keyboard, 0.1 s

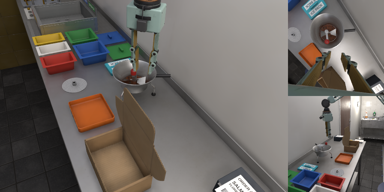R 25 506 765, 0 100 -2, 96 -1 -28, 48. Camera 753, 4 66 75, 100 -5 0

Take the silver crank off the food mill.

> a8 r1 w27 q3
